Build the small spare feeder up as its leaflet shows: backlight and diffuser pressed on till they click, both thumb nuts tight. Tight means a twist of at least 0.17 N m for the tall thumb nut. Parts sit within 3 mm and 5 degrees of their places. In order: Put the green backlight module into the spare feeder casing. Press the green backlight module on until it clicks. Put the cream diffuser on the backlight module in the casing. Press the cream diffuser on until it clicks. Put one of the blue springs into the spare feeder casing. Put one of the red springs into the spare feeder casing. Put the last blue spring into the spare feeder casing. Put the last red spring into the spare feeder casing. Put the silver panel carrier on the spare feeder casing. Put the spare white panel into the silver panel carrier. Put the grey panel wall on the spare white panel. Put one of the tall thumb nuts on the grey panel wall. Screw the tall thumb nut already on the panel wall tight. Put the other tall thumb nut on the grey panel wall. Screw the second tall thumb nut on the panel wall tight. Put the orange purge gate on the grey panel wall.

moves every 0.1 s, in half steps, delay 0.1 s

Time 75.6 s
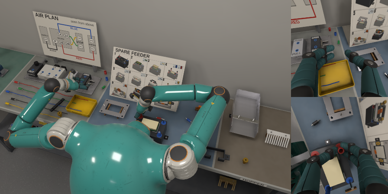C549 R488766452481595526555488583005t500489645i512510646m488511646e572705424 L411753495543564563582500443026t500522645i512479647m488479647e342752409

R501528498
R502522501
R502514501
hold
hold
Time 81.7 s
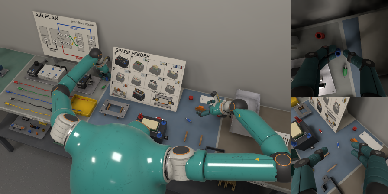C549 R568749443461574555581500559059t500461645i512538646m488538646e604690339 L433788539511598517583500444015t500517645i512485647m488485647e386742467

Lt500496500i500505500m500505500
Lt500496500i500505500m500505500
Lt500501500i500501500m500506500
Lt500497498i500503498m500503498
Lt500492496i500506497m500505497
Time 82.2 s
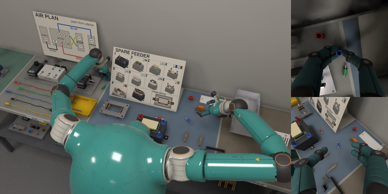C549 R568749443461574555581500559059t500461645i512538646m488538646e604690339 L433788539511598517583500444008t500515646i512489647m488491647e386742467

Lt500489496i500507497
Lt500492497i500505498m500503498
Lt500494498m500504498
L500498500m500505498
L500494500t500494498i500506498
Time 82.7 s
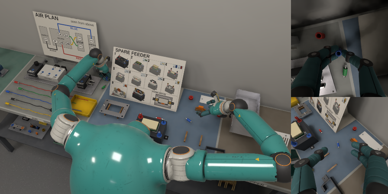C549 R568749443461574555581500559059t500461645i512538646m488538646e604690339 L433788539511598517583500444005t500512645i512490646m488490646e386742467

L500488500
L500482500t500493497
L500474500
L500466500m500506498
L500472500i500507497
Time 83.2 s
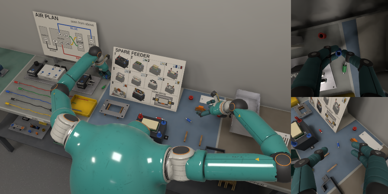C549 R568749443461574555581500559059t500461645i512538646m488538646e604690339 L433783539512598517583500444005t500512645i512490647m488490646e386740467

L500486500t500493497
Lt500492497
hold
hold
L500478500m500507497e503496503
L500452500i500508497e505484506
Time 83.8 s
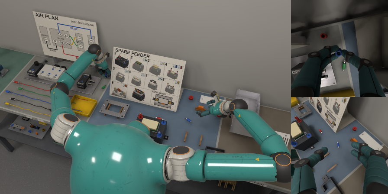C549 R568749443461574555581500559059t500461645i512538646m488538646e604690339 L433780539511598517583500444005t500512645i512490646m488491646e386738468

L502426501t500491496e503468509
L500410500e504458514
L505404491
L512400481500502500500e501448511
L526414458499506502500e486442504
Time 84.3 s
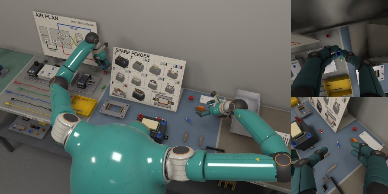C549 R568749443461574555581500559059t500461645i512538646m488538646e604690340 L434758538512598517583500444005t500512645i512490646m488491646e387730470

R500500500 L539436435499508502500e475442499
L549464419499510502500e471450493
L553480412500512500500e478462491
L555496406497512501500e487482494
L557502407497510501500e496484499
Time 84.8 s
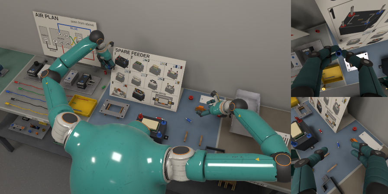C549 R568749443461574555581499559059t500461645i512538646m488538646e604690340 L445745518511598517578502437005t500512645i512490646m488491646e381716470

L557504407497510501500e503488503
L557500407498512499500
L556502409498512499500e520490510
L557500411497512501500e527480513
L561500412499512502500e543486518
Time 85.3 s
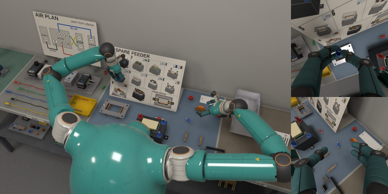C549 R568749443461574555581500559059t500461645i512538646m488538646e604690340 L461746493512598515571502429005t500512645i512490646m488491646e383713471

L567500414500512500500e557494520
L572502418497512501500e565482520
L575500421497514501500e576476518
L578500426499514502500
L580502431499514502500
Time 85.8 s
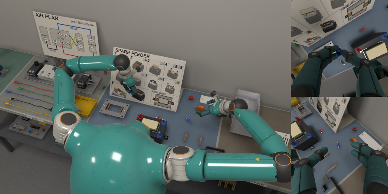C549 R568749443461574555581499559059t500461645i512538646m488538646e604690340 L480746471512598513562503421005t500512645i512490646m488491646e399708476

L586502435500514500500
L587500435500514500500e599480500
L587500435500514500500e597466493
L584502438500514500500e597474486
L584512438499514502500e596494480
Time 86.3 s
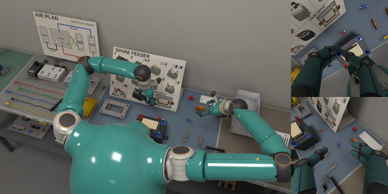C549 R568749443461574555581500559059t500461645i512538646m488538646e604690340 L503747453512599512551504414005t500512645i512490646m488491646e426704477

L579520443499512502500
L557534457500508500500
L533548475501506498500
L514544490
L503534497
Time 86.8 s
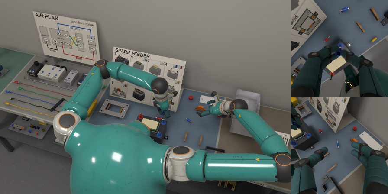C549 R568749443461574555581500559059t500461645i512538646m488538646e604690340 L518755442512599511544505410005t500512645i512490646m488491646e446706472

L500518500
hold
hold
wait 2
L500508500497500501500
L501516498497498503500
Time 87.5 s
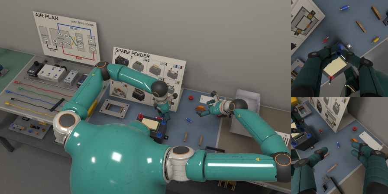C549 R568749443461574555581500559059t500461645i512538646m488538646e604690340 L518759442512599511544505410005t500512645i512490646m488491646e446708472

L501514498499498504500
L500510500
L500510500
L498512499
L500512500
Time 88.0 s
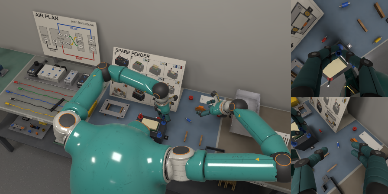C549 R568749443461574555581500559059t500461645i512538646m488538646e604690340 L518762442510599510544505410005t500512645i512490646m488491646e447710472

L500512500
hold
L500502500
hold
hold
L500512500
